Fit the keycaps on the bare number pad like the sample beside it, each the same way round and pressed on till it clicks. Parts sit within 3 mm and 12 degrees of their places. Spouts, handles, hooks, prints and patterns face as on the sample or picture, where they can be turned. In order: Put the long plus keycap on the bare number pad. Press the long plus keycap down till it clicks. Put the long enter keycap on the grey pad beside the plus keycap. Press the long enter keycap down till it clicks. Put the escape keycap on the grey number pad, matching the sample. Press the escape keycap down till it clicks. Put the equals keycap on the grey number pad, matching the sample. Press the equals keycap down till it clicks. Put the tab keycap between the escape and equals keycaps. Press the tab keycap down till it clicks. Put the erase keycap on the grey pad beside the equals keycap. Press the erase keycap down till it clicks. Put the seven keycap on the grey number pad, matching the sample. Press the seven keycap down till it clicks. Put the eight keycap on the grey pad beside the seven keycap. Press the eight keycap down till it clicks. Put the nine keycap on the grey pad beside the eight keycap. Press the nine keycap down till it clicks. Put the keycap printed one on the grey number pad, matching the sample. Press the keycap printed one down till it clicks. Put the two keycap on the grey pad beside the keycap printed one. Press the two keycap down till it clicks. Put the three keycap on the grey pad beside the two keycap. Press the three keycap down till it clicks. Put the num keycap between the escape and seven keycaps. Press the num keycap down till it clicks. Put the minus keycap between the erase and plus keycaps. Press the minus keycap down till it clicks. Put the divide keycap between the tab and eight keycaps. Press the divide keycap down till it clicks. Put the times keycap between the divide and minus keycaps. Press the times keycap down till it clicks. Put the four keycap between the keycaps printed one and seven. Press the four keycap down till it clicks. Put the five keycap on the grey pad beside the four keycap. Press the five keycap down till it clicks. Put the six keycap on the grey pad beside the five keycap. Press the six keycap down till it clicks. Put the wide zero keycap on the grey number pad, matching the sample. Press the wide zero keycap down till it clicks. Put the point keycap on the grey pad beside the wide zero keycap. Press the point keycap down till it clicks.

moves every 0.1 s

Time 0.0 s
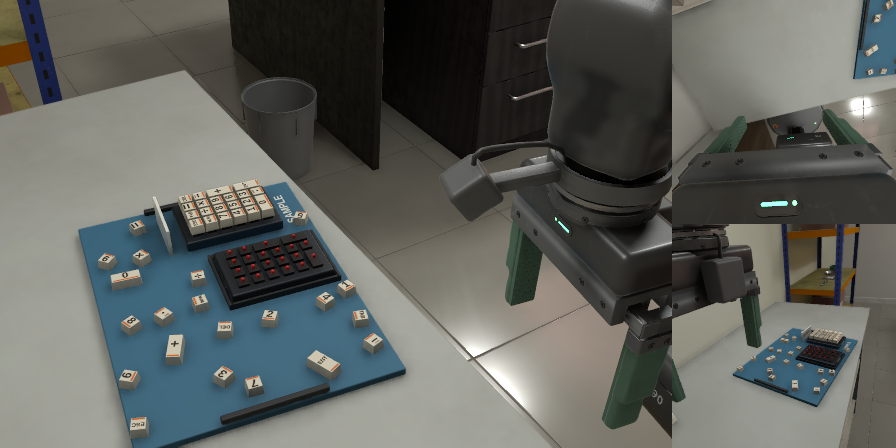C537 R539600346500600500466500594110e615510389

hold
B501495500
B503483500
B506467501
B508454501
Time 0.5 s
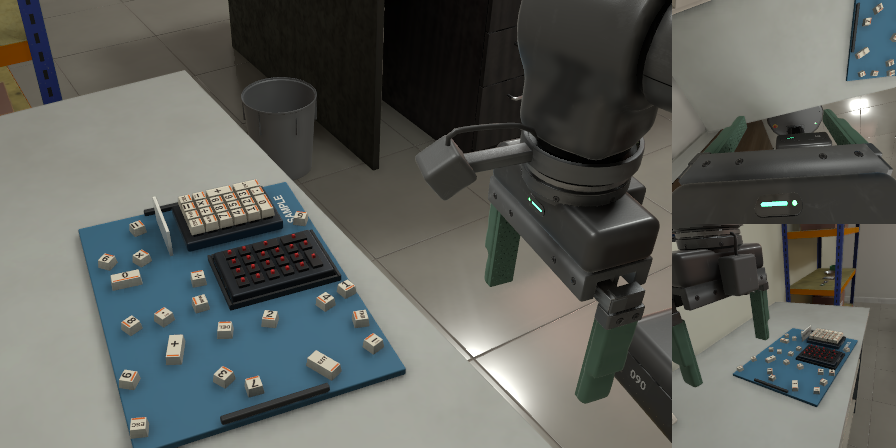C537 R536600352500600500466500594110e611510394

B509448501
B508450500
R501500499 B506460500
B504475500
hold
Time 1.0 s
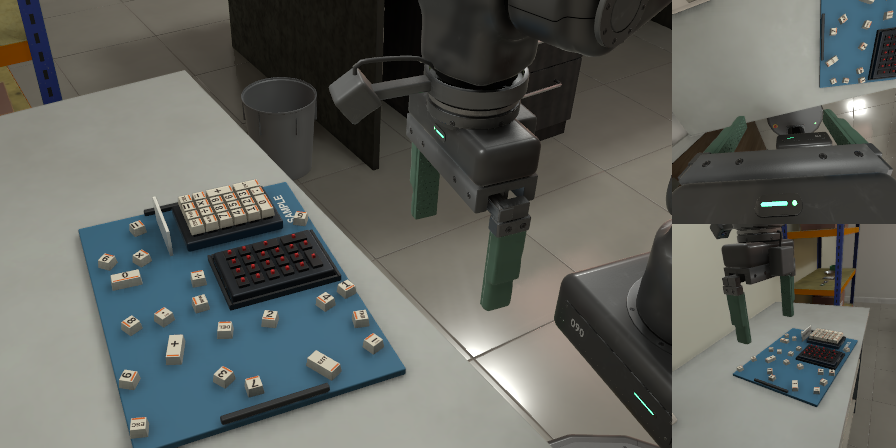C537 R524600374500600500466500594110e600510415

hold
hold
hold
hold
hold
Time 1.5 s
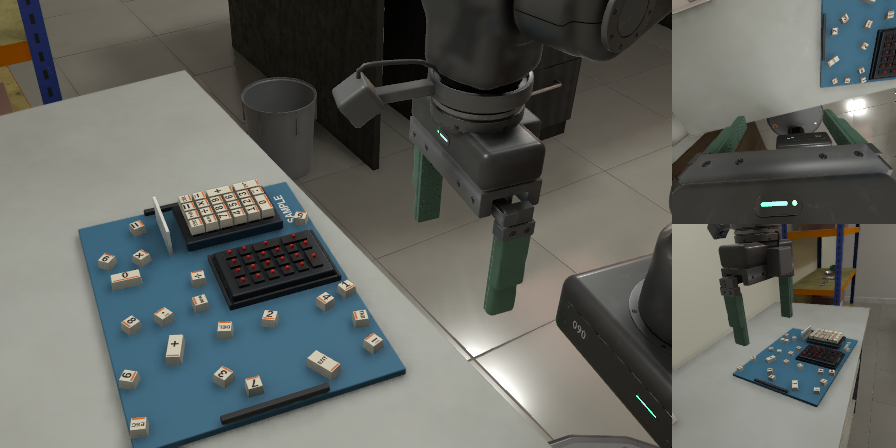C537 R524600372500600500466500594110e600510414

hold
hold
R500502500
R500509500e500509500
R501517501e500518500
R501523501e500522500
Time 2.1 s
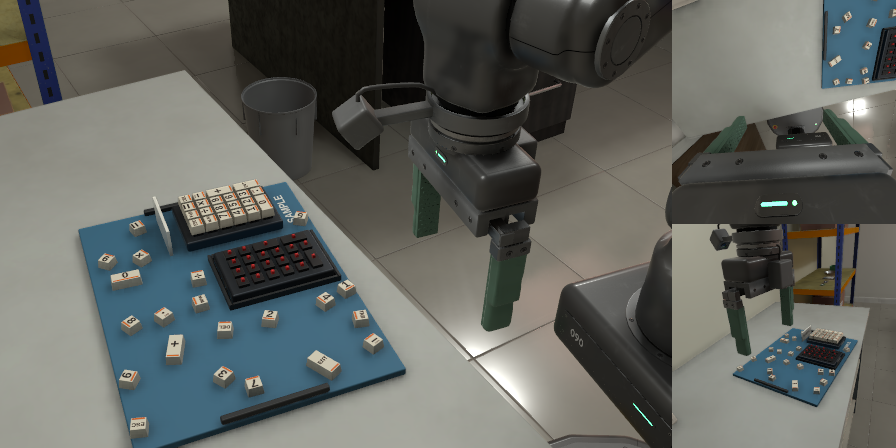C537 R524605372500600500466500594110e600513414

R500525500e499521499
R500524500e499521499
R500522500e500521500
R501520501e500521500
R501520501e500521500
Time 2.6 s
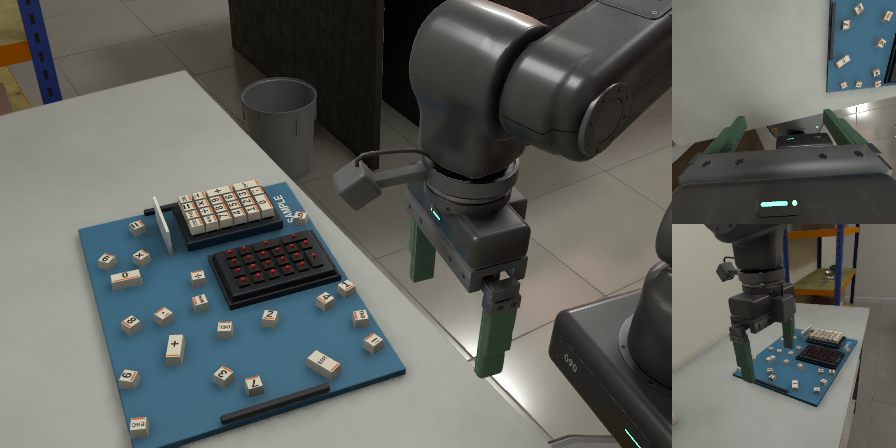C537 R524618372500600500466500594110e600524414

R500519500e500521500
R500518500e500521500
R500514500e502520501
R500507501e502513502
hold
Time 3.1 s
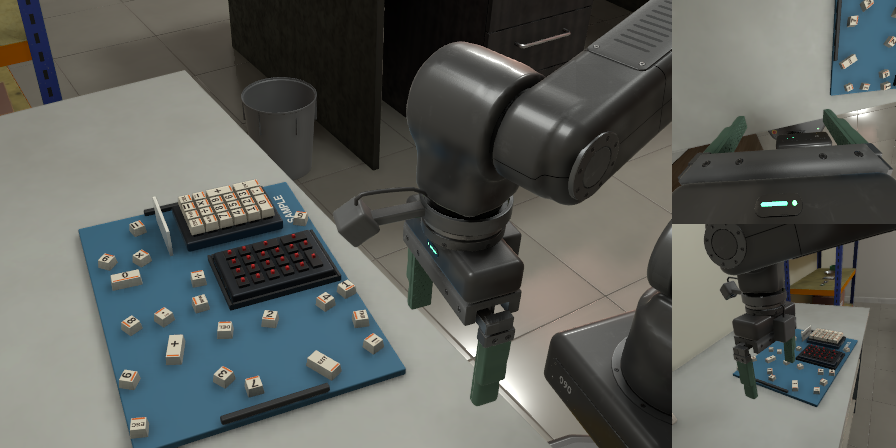C537 R524625372500600500466500594110e600535415

R500500500
hold
hold
R497500504500506501460
R491500509499513502460
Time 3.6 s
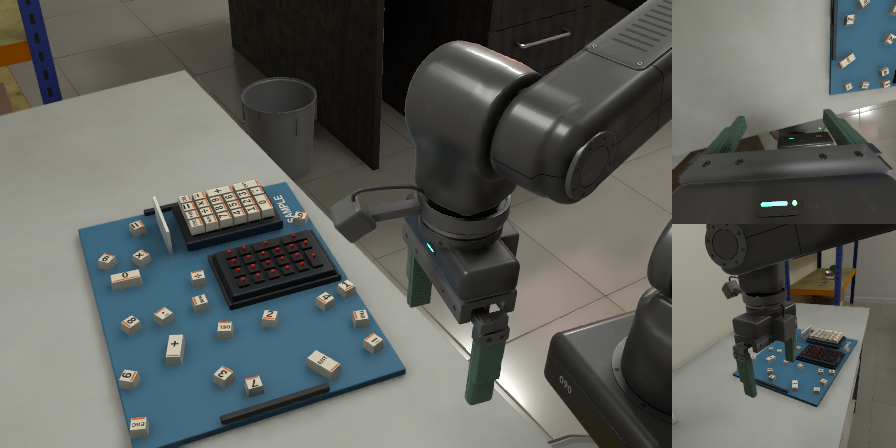C537 R523625373499600500472500596109e600534415

R482501517499524503460
R475501523500534505460
R472502525501538506460
R473502526501539506460
R474503525501539505460
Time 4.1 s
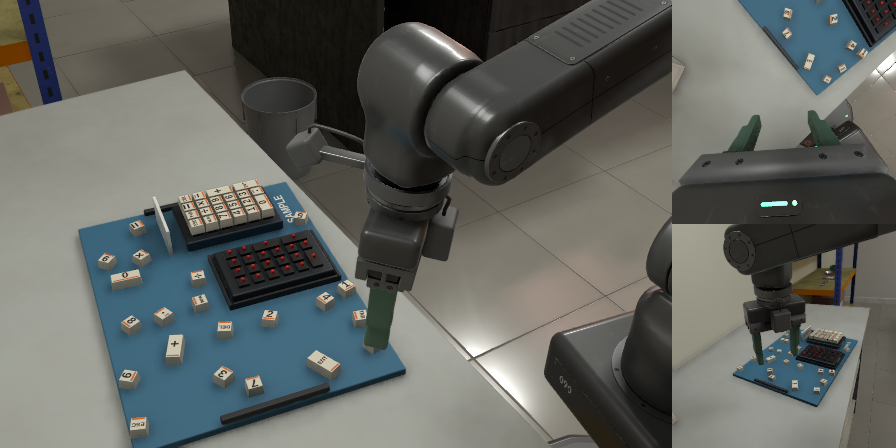C537 R511626384492600503527500596067e597535414

R474503525502539505460
R474503525504538505478
R475503525504538505500
R475504524504539504500
R476504523505539503500
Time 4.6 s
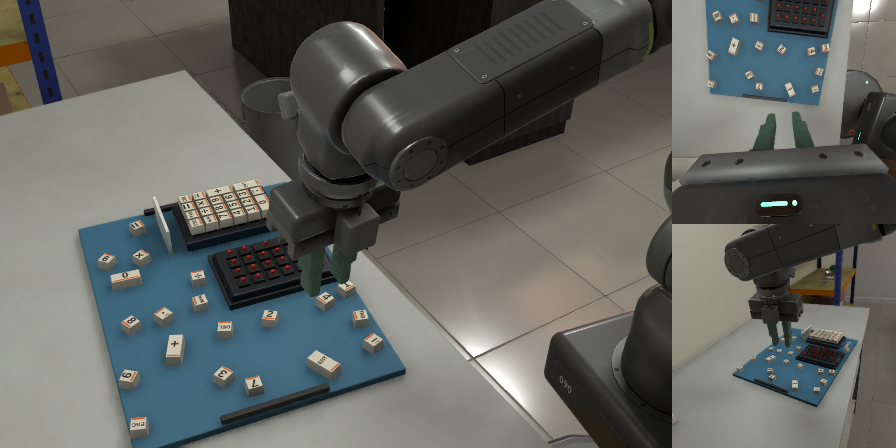C537 R496628399491598517588500548023e586537410

R477504522505536502500
R480504519505532502500
R486503514504524501500
R492501509502515501500
R497500504
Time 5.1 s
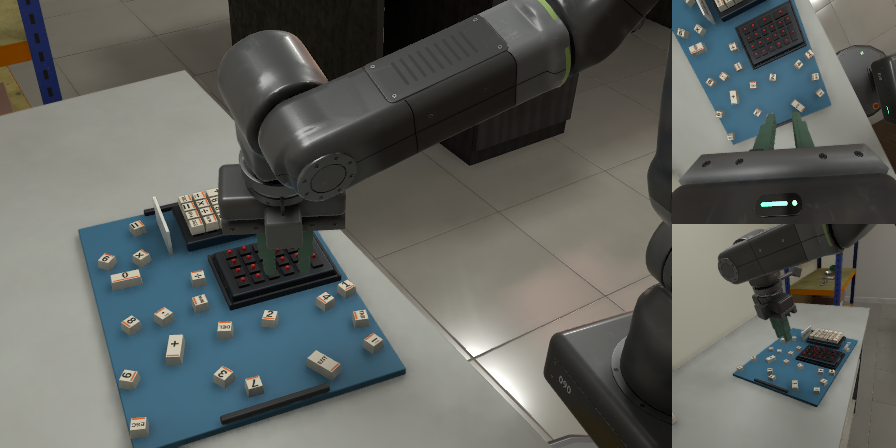C537 R488629406499597525600500505023e573540407

hold
R501500500501500500500
R501499500
R501499500500500500500
R500499500
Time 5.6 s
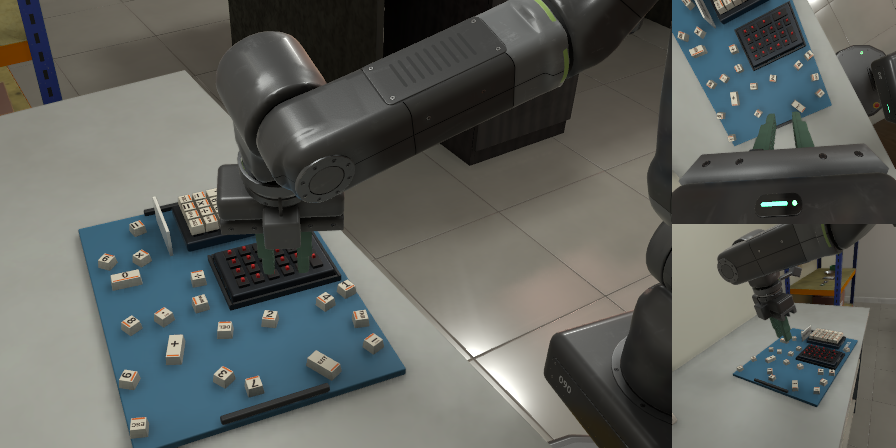C537 R487629406499597526600500505023e573540407

R494500502
R486501504
R473509507
R462520509
R456531511
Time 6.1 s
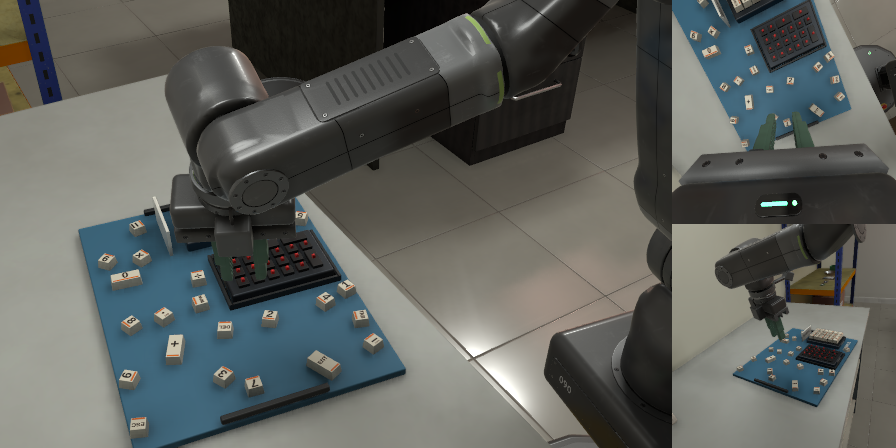C537 R474635409499597526600500505023e562545405

R457536511
R460538510
R464538509
R474533507
R484525504
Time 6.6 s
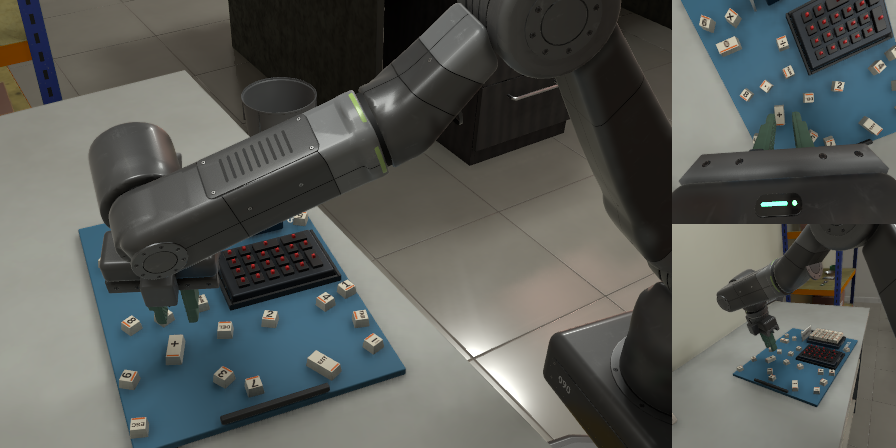C537 R455655414499597526600499504023e540559404

R493512502
R499503501
hold
hold
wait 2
R502499500
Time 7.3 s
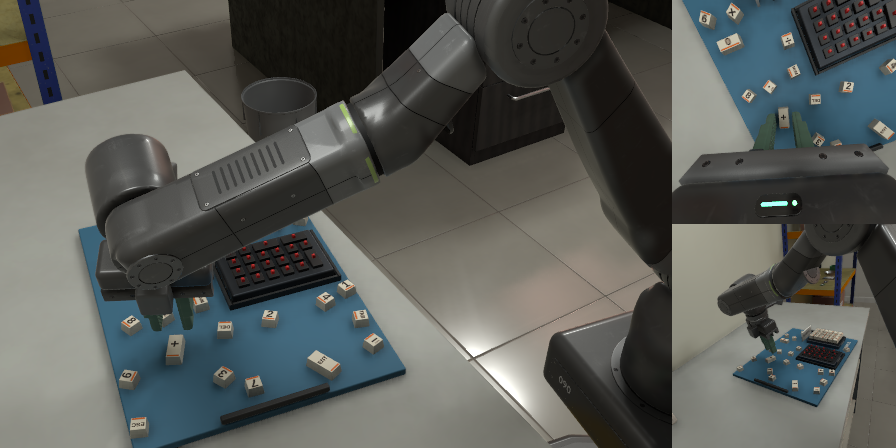C537 R454657414499597526600500505023e538560403

R502499499
hold
R501499500
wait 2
R500506501
R499514502500501500500
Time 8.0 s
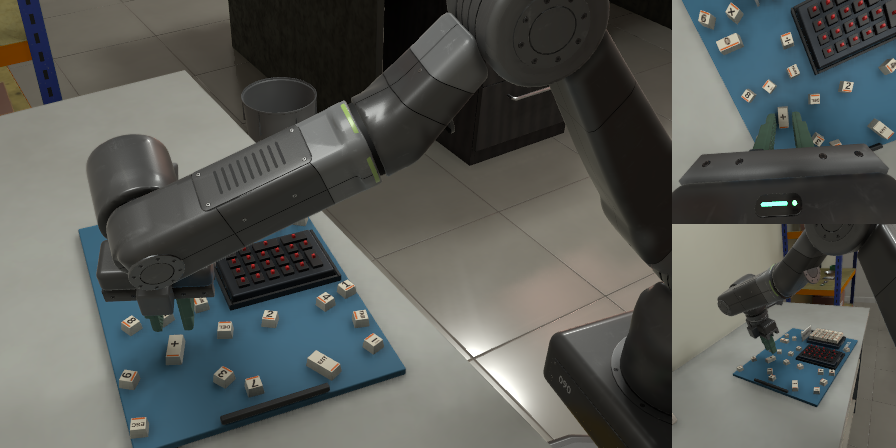C537 R454657414499597526600500505023e538561403

R499517502
R500513501
R501508500
R501504500
hold
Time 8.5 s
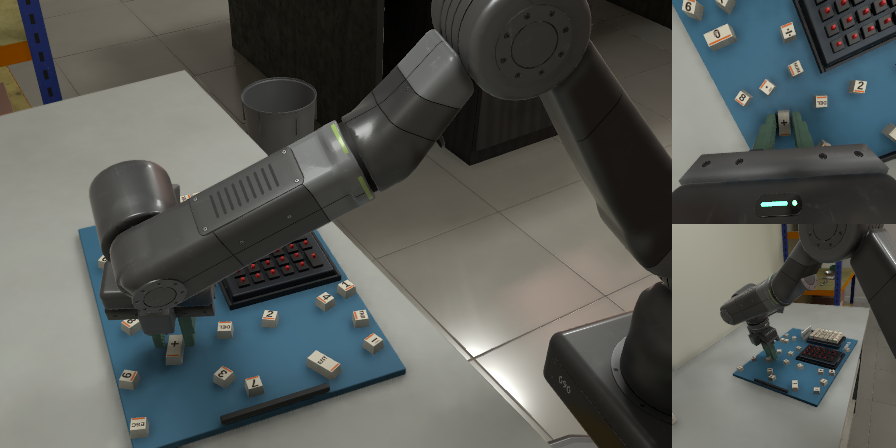C537 R454664415499597526600500504023e535563403

hold
R501500500500500500489
hold
R501499500
hold
hold
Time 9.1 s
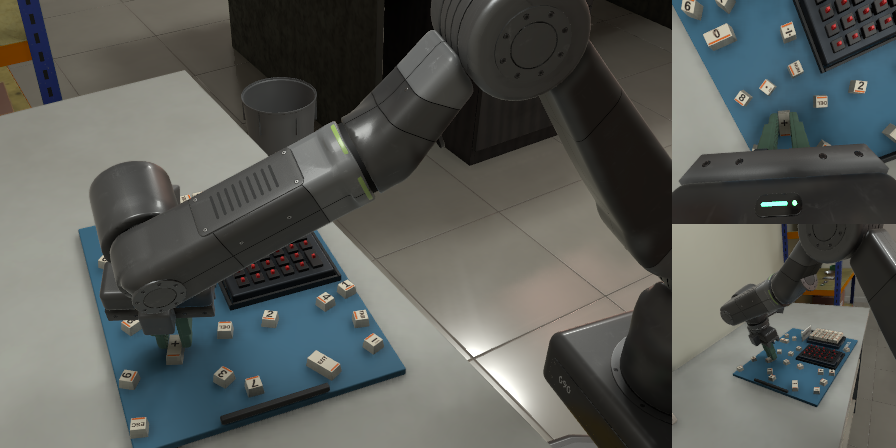C537 R454664415499597526600500504016e535563403

hold
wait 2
R501492500
R501484501500499500500
R503480505500493500500
R506480512500485500500
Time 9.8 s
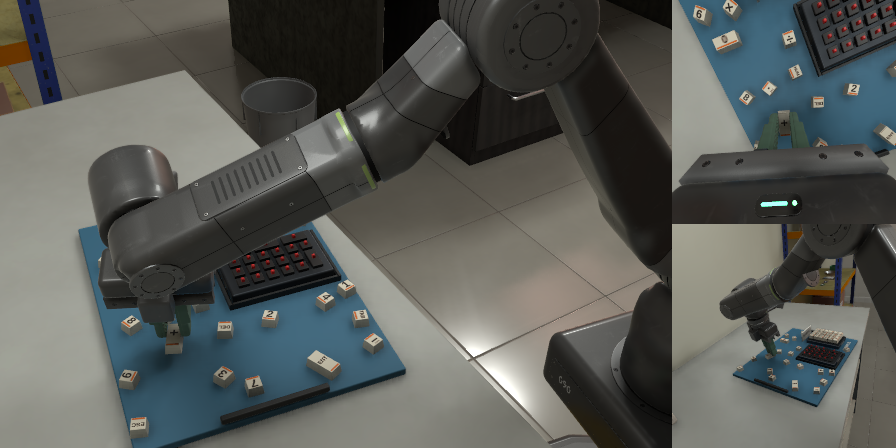C537 R454659416498597526600500508016e538561404

R511482522500472500500
R515486531500460500500
R518492534500454500500
R518497534500453500500
R518499533500452500500
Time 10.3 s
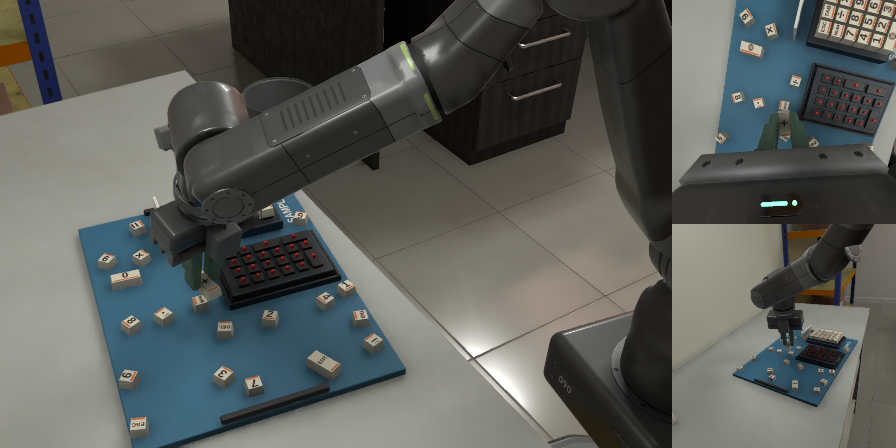C537 R462653431482597518571500571016e551550414

R519499533500452500500
R520499532500454500500
R519499531500455500500
R518499529500457500500
R518500527501460500500
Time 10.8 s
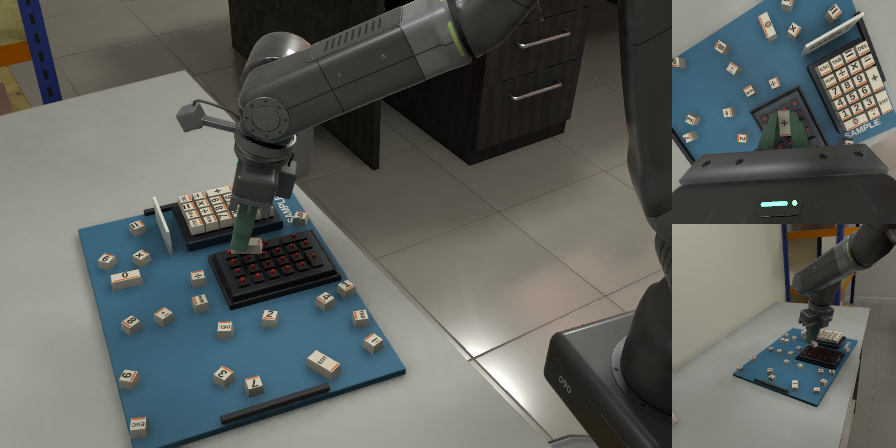C537 R471653448474597498495501600016e560545425

R514499520501469500500
R510499512501480500500
R505499505500490500500
hold
hold
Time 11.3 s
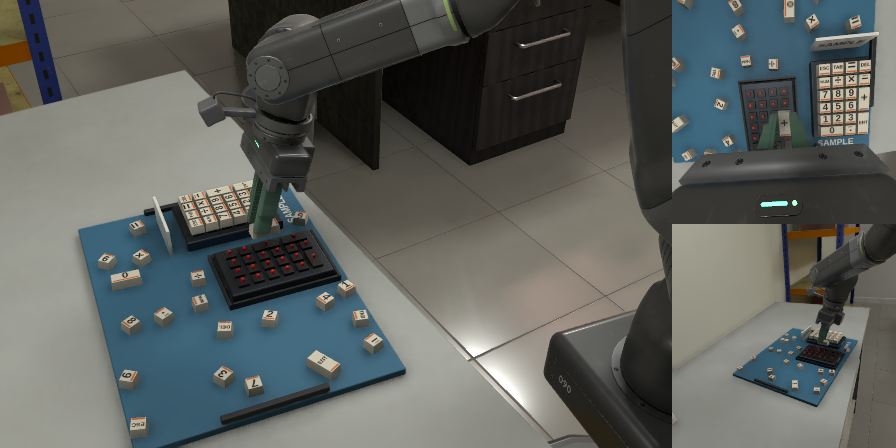C537 R475653454476596490463500593016e561545430

hold
R501504501
R501509502
R501510501
R501509500
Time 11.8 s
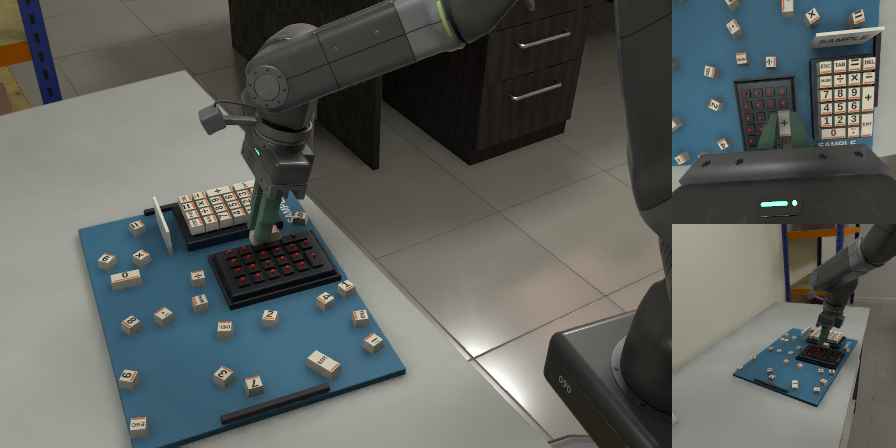C537 R475657455476596490463500593016e559546430

R501506500
R501504500501500500510
R501501499501500500505
hold
hold
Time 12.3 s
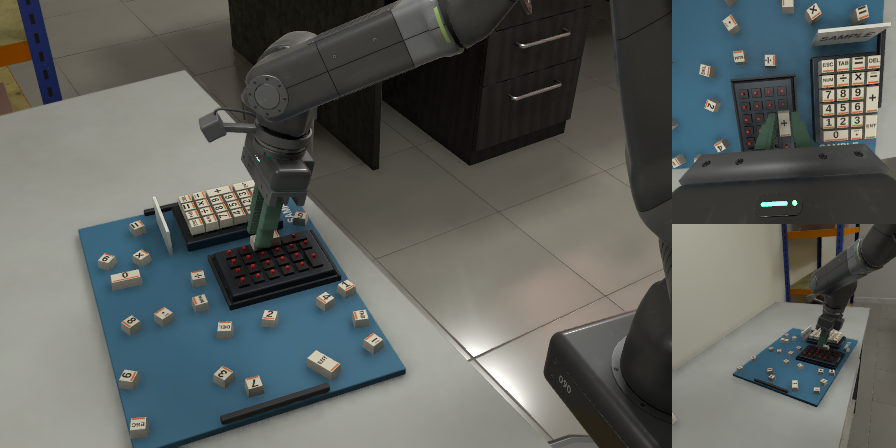C537 R475659455476597491463500593021e558546430

hold
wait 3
R501495500
R501492500500500500486
R501493500
hold
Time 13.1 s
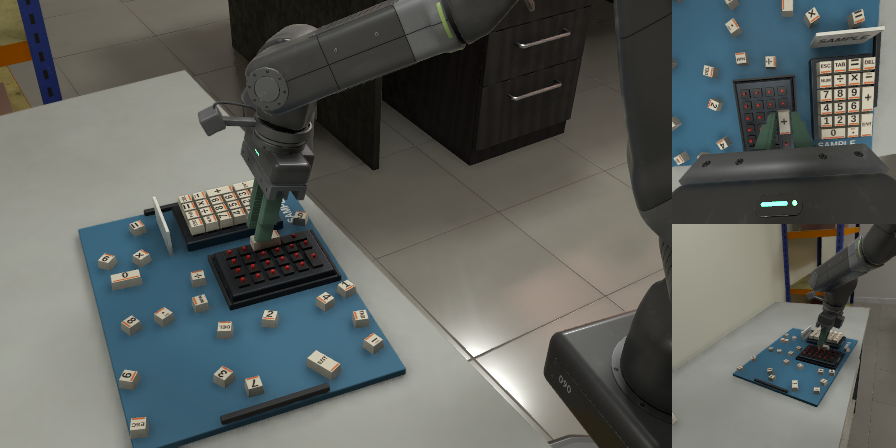C537 R475656455476597491463500593015e559546430

hold
hold
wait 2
R501502499
R501504499
R500507499
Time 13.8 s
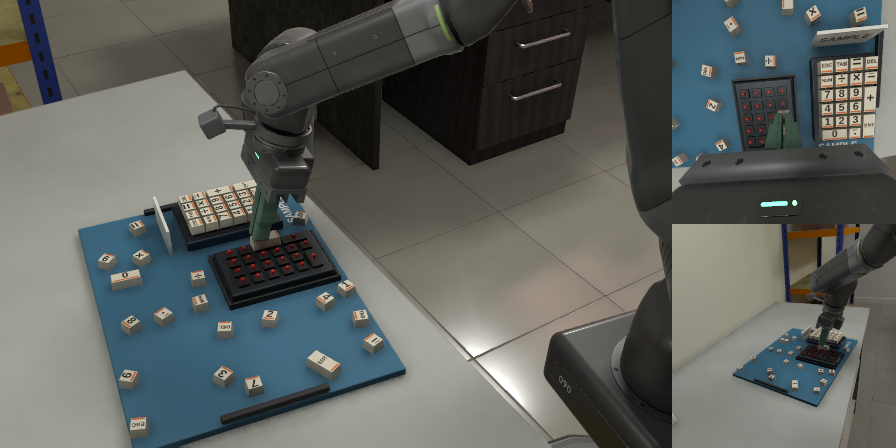C537 R475658455476597491463500593003e558546430

R500509499
R500513499
R500516499
R500516499
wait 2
R500512499
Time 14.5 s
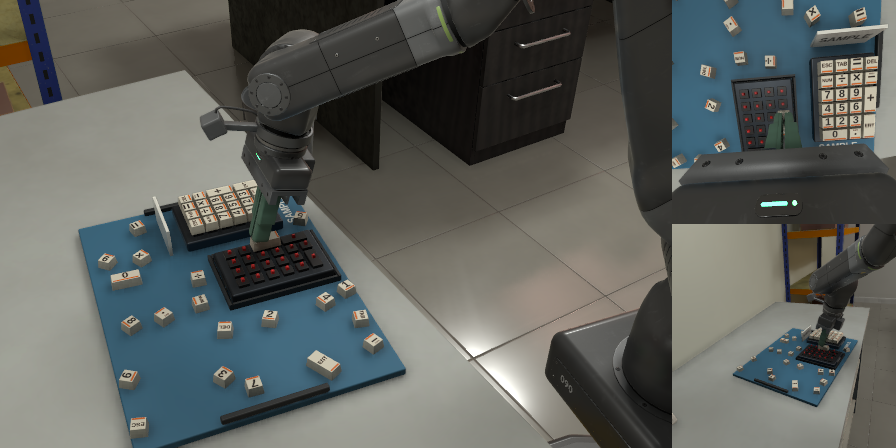C537 R475658455475596491463499593003e558546430

R500507499499500499519
R501501499
R501495499
R501495499
hold
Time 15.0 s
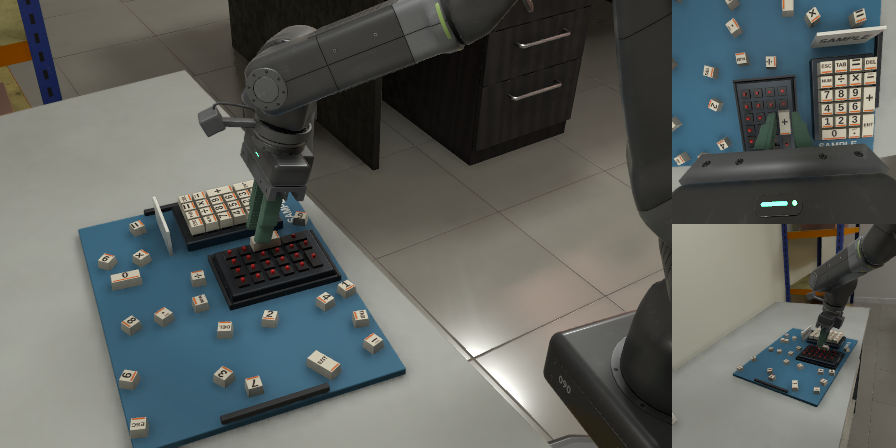C537 R475657455476597490463500593022e559546430

R501498500
hold
hold
hold
R504499492500504500500
R507499483500510500500
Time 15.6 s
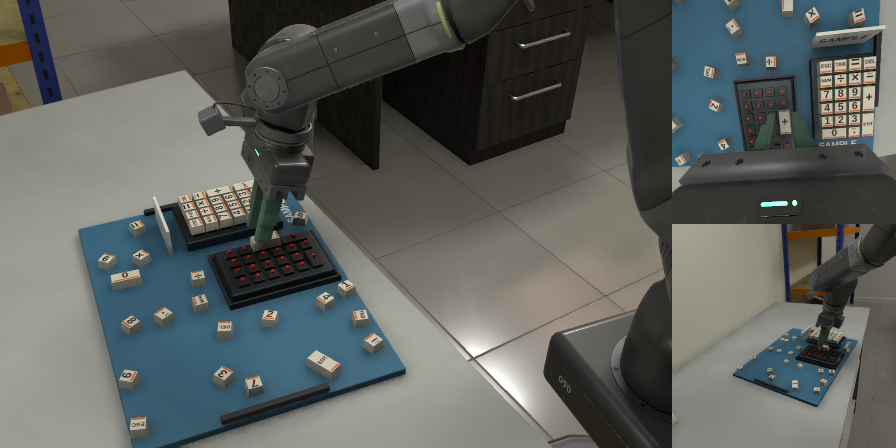C537 R476657454476597490465501594022e559546430

R513499468501519500500
R518499456501527500500
R521499450500531500500
R521500451500532500500
R521501451500532501500
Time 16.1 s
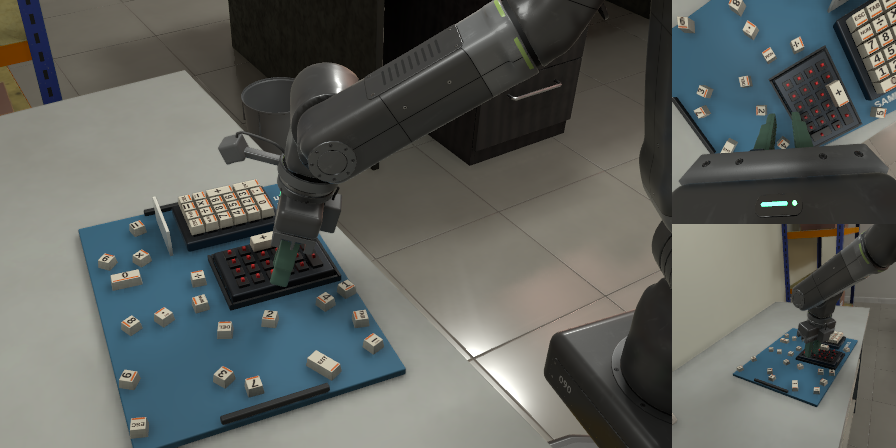C537 R484656432475597504511499599022e569541418

R521503451499532501500
R520504454499530500500
R518505459499527500500
R514504470499520500500
R509503482499512500500
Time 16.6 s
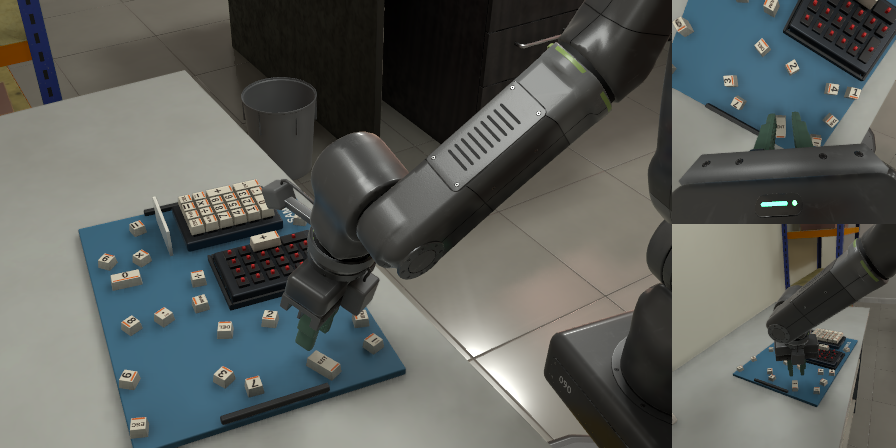C537 R494658410479596515557500582022e574540408

R504502492499506500500
R502501498
hold
hold
hold
R500504501500501500500
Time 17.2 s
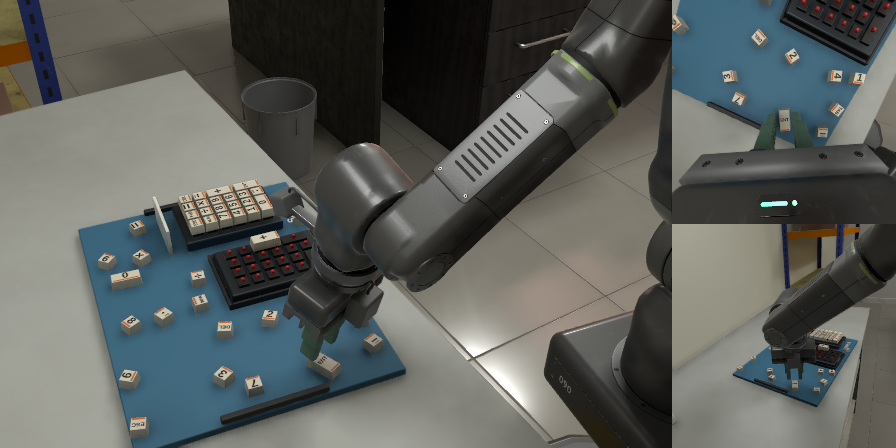C537 R495659407479597516562500579022e574540407

R500509501
R501510500
R501508500
R500505500
R500503500
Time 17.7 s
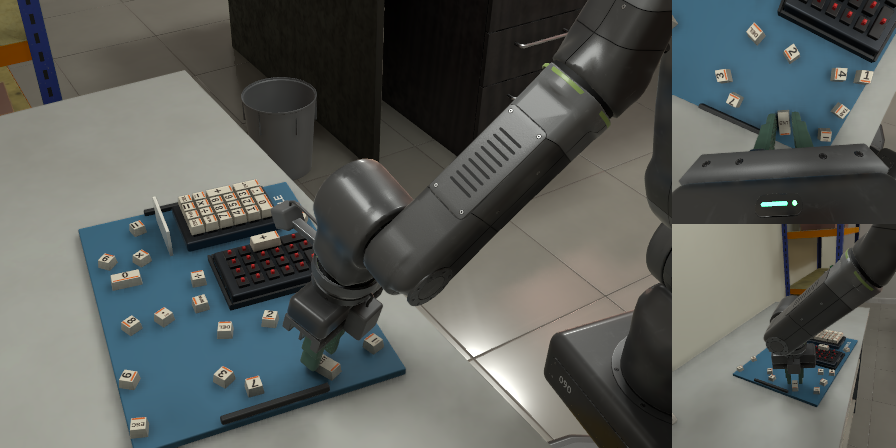C537 R495663408480597516562500578022e570541406

hold
hold
R501500500500500500491
hold
hold
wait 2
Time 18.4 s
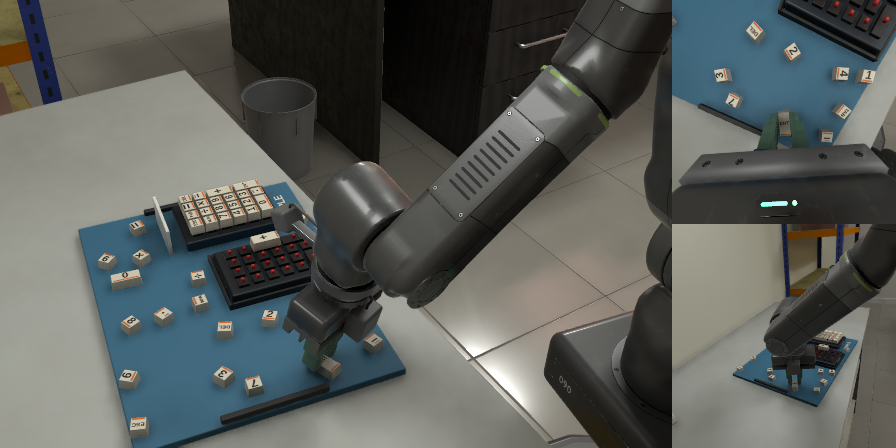C537 R495664408480597516562500578016e570542406

hold
hold
R501499501500500500497
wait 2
R500500500
R500499500
R500492500
R501485501
R499481508500496500500
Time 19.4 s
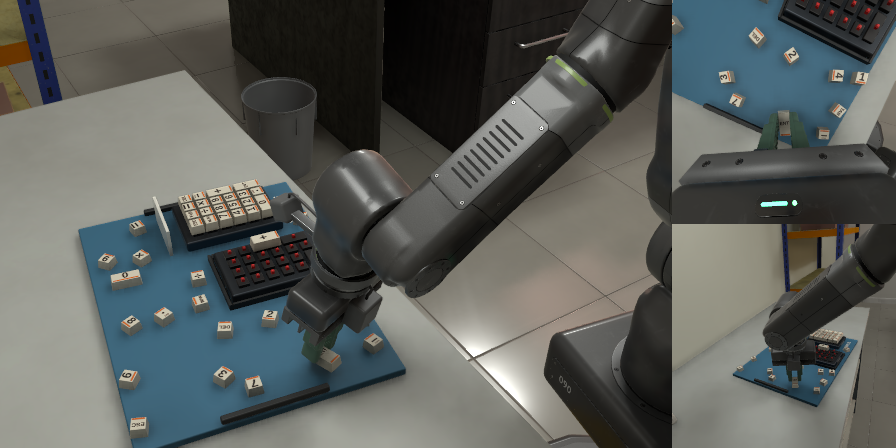C537 R495660408480597516562500579016e572541407

R497480518500489500500
R494483533500480500500
R491487546500473500500
R489493553500469500500
R489497554500468500500
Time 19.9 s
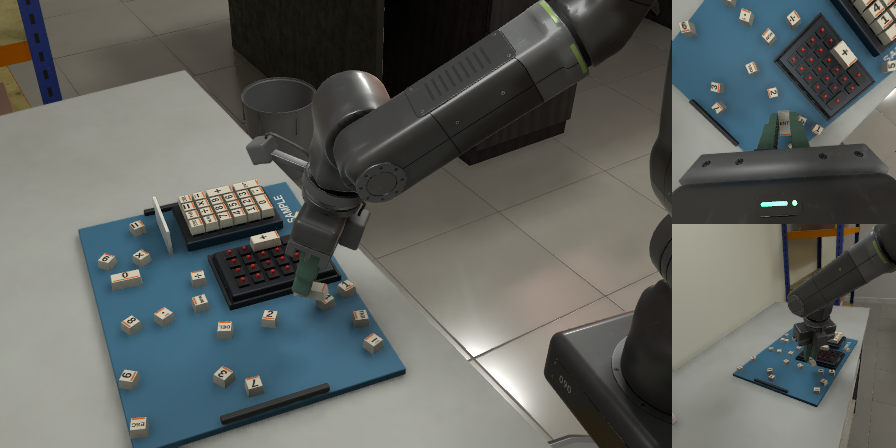C537 R490653429475597505523501597016e576539416

R490499553501468501500
R490500552501468501500
R491500549501470500500
R493500544501473500500
R495499531501480500500
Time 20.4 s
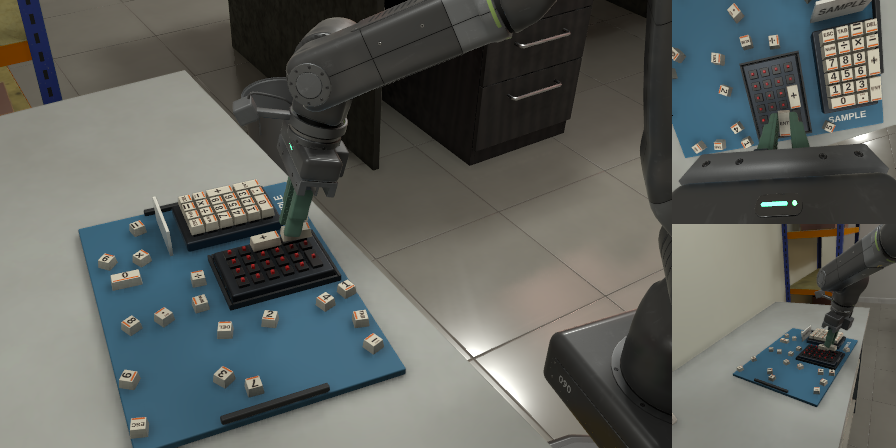C537 R485653453475597493474501597016e569541428

R497499519501488500500
R499499508501494500500
hold
hold
hold
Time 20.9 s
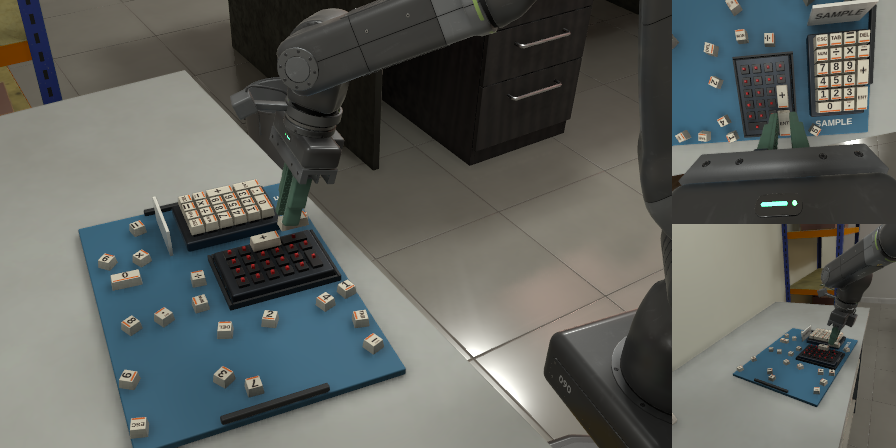C537 R484653459476597490463500593016e566543431

hold
R501504499
R502508500
R501509500
R501508500
R501506499
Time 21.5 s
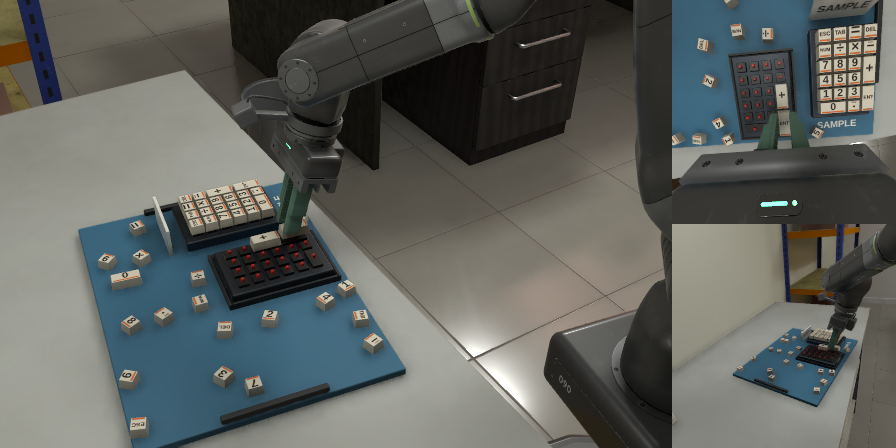C537 R485657459476597491463500593016e564543431

R501503499500500500505
hold
hold
hold
hold
